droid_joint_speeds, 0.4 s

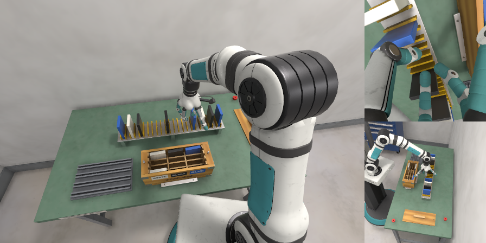R joints -25 22 103 1 55 -97, 535 225 212, -1 1 -100, -52 86 1, 28, tips 0 -22 147, 109 -35 133, 13 18 147, -13 18 147, -112 -36 130. Torso joints 667. Base. Camera 17 197 826, 61 7 -79, 12 -99 0

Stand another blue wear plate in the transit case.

[0.16, 0.20, -0.32, -0.01, 0.12, 0.44, 0.83, 0.000, 0.000, 0.000, 0.002, 0.000, -0.002, 0.000, 0.000, 0.000, 0.000, 0.000, 0.000, 0.000, 0.000, 0.000, 0.000, 0.000, 0.000, 0.000]
